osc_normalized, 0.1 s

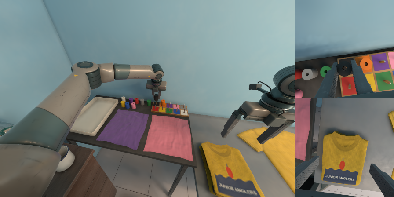R 457 -325 1008, 0 0 -100, 1 -100 0, 128. L 780 76 938, 38 0 -93, -1 -100 -1, 32. Base. Head 11 36. Camera 142 15 1382, 79 16 -58, 20 -98 0

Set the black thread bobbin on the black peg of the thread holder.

[0.000, 0.000, 0.000, 0.000, 0.000, 0.000, -1.00, -0.002, -0.002, -0.001, 0.000, 0.000, 0.000, 0.58, 0.000, 0.000, 0.000, 0.000, 0.000]
